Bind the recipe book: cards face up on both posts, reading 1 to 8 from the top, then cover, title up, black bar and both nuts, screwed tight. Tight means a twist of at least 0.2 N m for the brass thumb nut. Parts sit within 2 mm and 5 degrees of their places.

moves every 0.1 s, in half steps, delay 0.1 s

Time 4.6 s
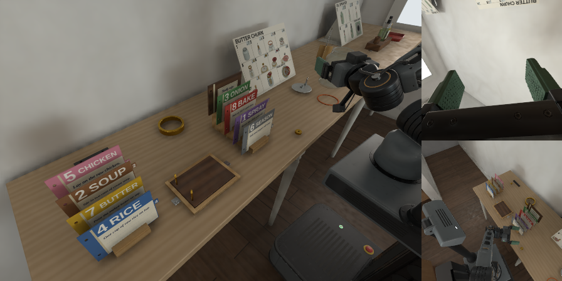C542 R594563413493508599401510493094e667513374

hold
R500494500
R500480500e500482500
R500464500e500464500
R500454500e503456501
R500452500e506460501
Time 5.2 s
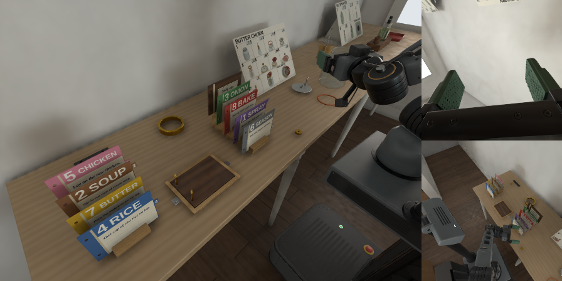C542 R594556413493508599401510493094e668507375

R500454500e503460501
R500458500e500460500
R500468500e494458499
R501484502e492468498
hold
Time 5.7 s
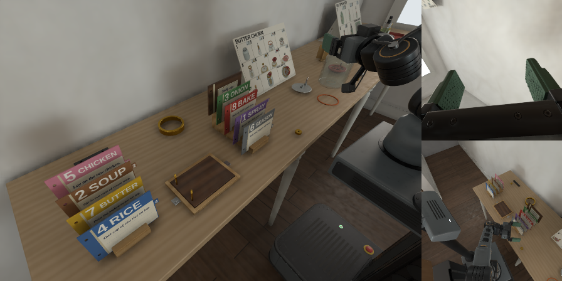C542 R594546413493508599401510493094e667496374

R500500500
hold
hold
hold
B500500503
B500500510
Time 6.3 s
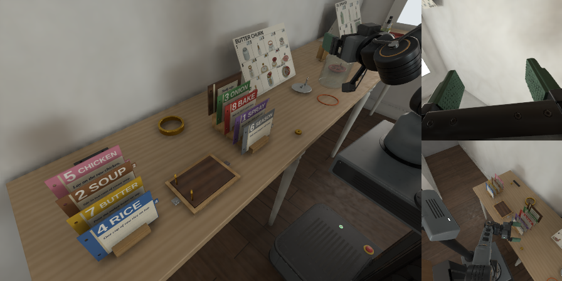C542 R594546413493507599401510493094e667496374

B499500520
B499500529
B499500536
B499500544
R499500498 B498500551
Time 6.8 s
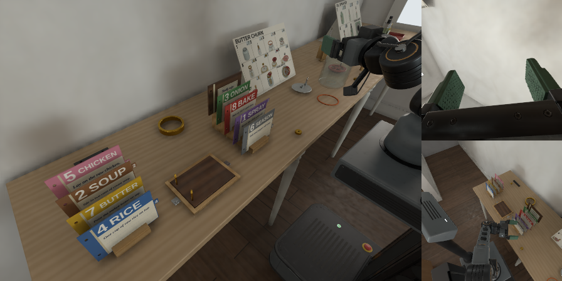C542 R590546406484508598402510483094e666496375

B498500558
B498500564
B498500568
B497500573
B497500578
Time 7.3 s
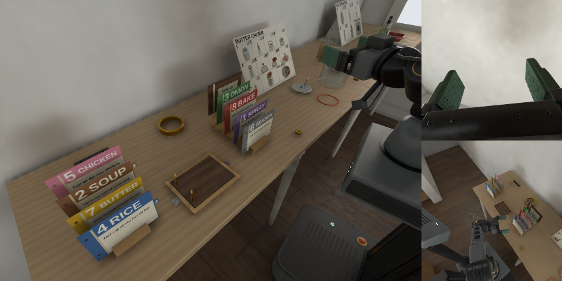C542 R582546387461508592408510461094e663496374

B497500581
B497500582
R500500500 B497500583
B498500583
B498500584
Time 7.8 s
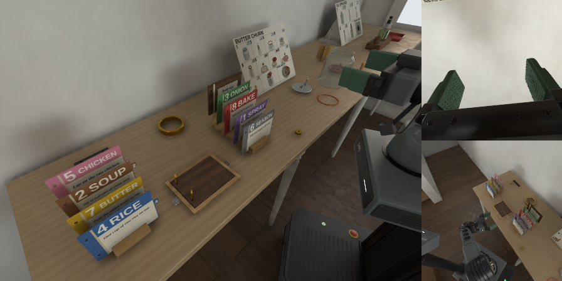C542 R579546357433507574427510433094e659496373

B497500580
B497500577
B497500574
B498500569
B498500565
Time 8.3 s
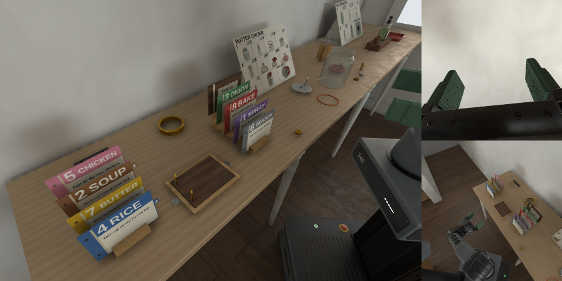C542 R583546335416507554446510416094e657496370

B498500558
B498500551
B498500544
R498500501 B498500536
B499500529
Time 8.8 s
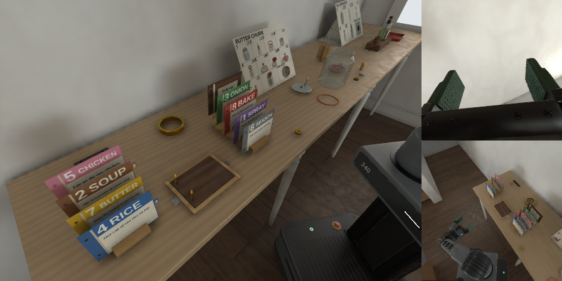C542 R591546318407507535465510407094e656496369

B500500520
B500500511
R498500501 B501500505
B509500507
B521500516
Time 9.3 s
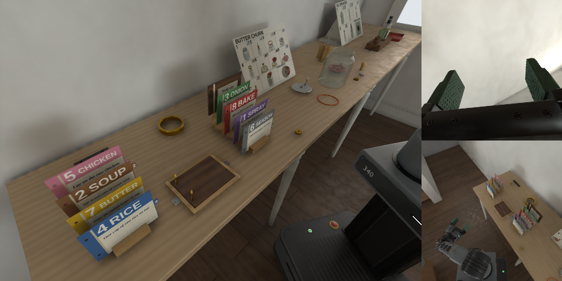C542 R592546315405507531470510405094e654496368

B534501525
B545501533
R499500498 B553502539
B560502544
B563503547
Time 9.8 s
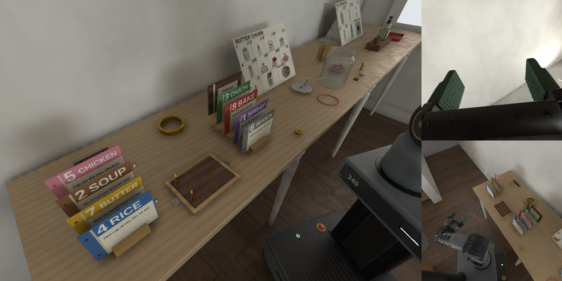C542 R574546298402507518483510402094e629496359

B564503548
B560503545
B556502540
B549502535
B539501528
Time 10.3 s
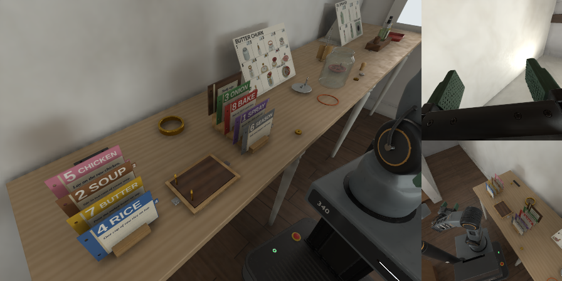C542 R556547275400508503498510401094e599496343

B528501520
B514500510
B505500501
B501500492
R498500501 B502500483
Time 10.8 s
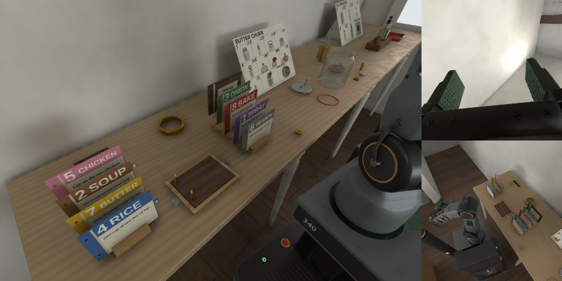C542 R551546267400507498502510400094e592496338

B505500473
B507500464
R498500501 B508500455
B509500447
B511500440
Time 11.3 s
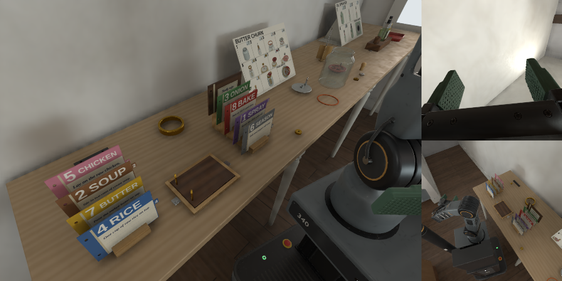C542 R540546274401507511490510401094e590496339

B512499434
B513499428
B514499423
R498500501 B514499421
B515499418
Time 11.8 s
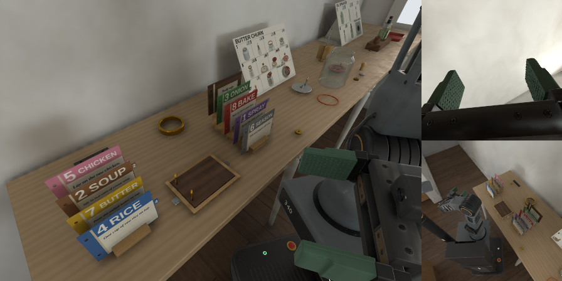C542 R520546290407507536465510407094e586496340

B515499416
B515499417
B515499418
B515499421
B514499423
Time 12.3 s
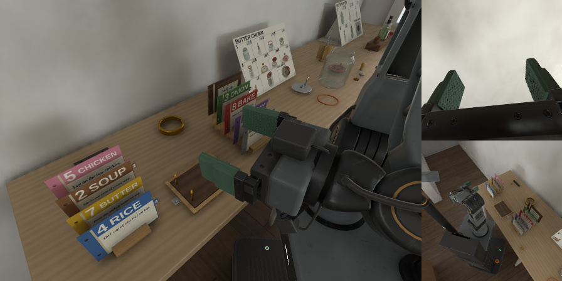C542 R504546315422507562438510422094e582496342

B513499428
B512499434
B511499440
B510499448
B508499457
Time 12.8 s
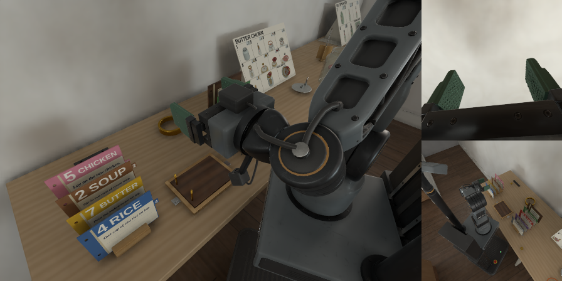C542 R497546338440508580421510440094e579496345

B507499466
R502500499 B505500475
B503500483
R501500497 B501500492
hold
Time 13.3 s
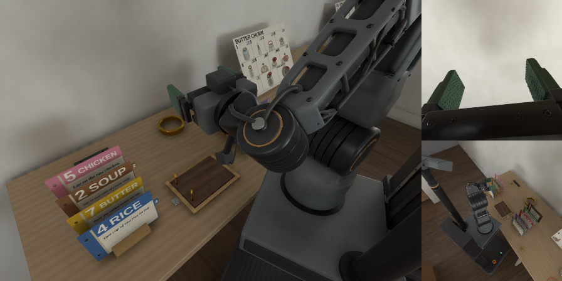C542 R496546348449508586415510449094e579496346

hold
hold
R508510519493514490460
R516520537488530479460
R523528555482542471460
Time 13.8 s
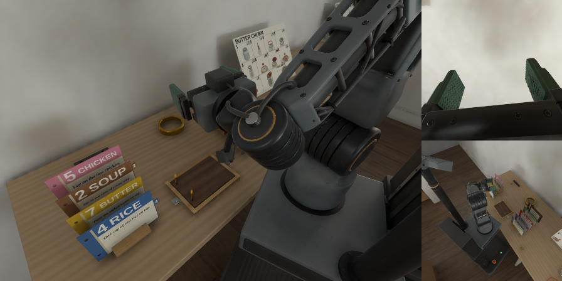C542 R499549353464517591409516461090e578496345

R530536564475552464500
R534538567468556461460
R537540564463556465460
R539540563458556468460
R539540560455554473464
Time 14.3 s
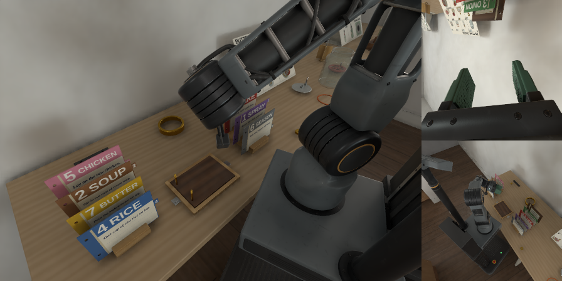C542 R508559369517548586408538497049e572495339

R536540555450552481500
R535538554446552486500
R534538552445552494500
R528538551445552502500
R525536553445550512500
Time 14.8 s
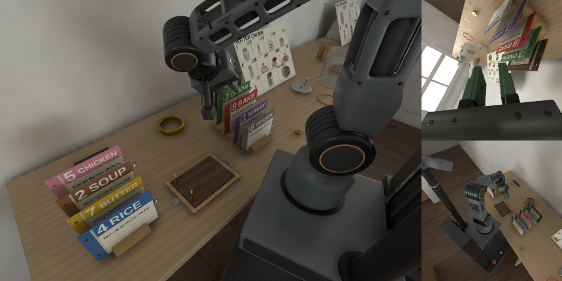C542 R517569383554576536416551517022e561495340

R522536556448550519500
R520534557451548527500
R517532559455548534500
R513528564462548541500
R513528571470548548500
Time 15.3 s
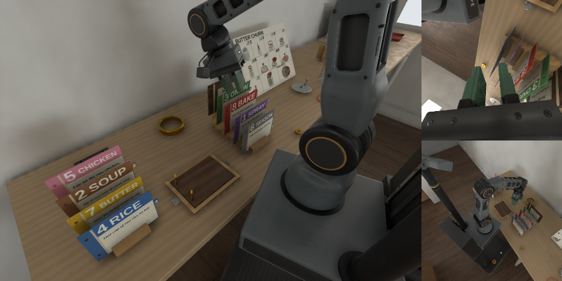C542 R522579401526592471415536538022e555497353

R514526576479548551500
R514524580486550554500
R516526579494548551500
R517530573499540544500
R511536551502528530500
